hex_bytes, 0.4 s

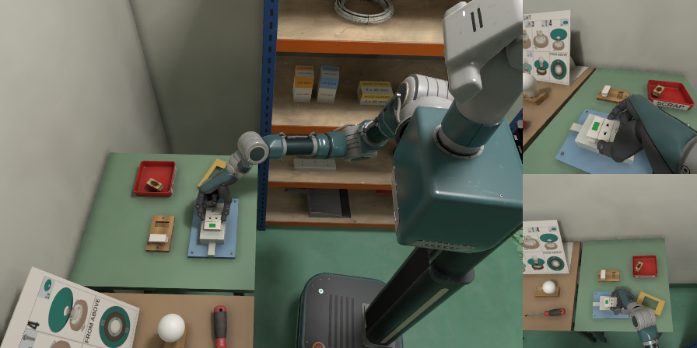R -114 933 530, -2 78 -62, -100 0 3, 26, tips 16 19 124, 16 75 126, 6 45 62, -10 43 55, -22 42 51. Camera 992, 2 81 59, 100 -2 0

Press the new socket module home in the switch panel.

8507FF76D7F481280B9E97FC77E8037F887C8028007F282A8027F381C800800800
